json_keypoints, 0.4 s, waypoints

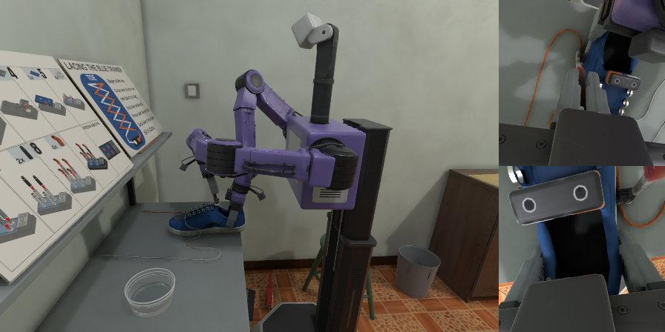R 349 -43 43, 28 1 -96, 1 -100 -1, 73. L 413 -97 140, -28 2 -96, -12 99 6, 9. Base. Camera 321 885 567, -4 -95 -31, -100 4 2
{"right": {"points": [314.8, -44.4, 158.0, 348.4, 3.5, 43.4, 349.6, -89.1, 42.5]}, "left": {"points": [446.4, -100.0, 255.2, 411.5, -82.8, 140.8, 414.9, -111.8, 139.1]}, "base": [0.0, 0.0, 0.000]}

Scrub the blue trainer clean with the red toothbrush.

{"right": {"points": [316.2, -45.5, 152.2, 349.8, -4.3, 36.9, 349.3, -87.1, 37.0]}, "left": {"points": [455.2, -103.7, 257.6, 430.1, -86.1, 141.1, 427.6, -106.0, 140.4]}, "base": [0.0, -0.1, 0.000]}
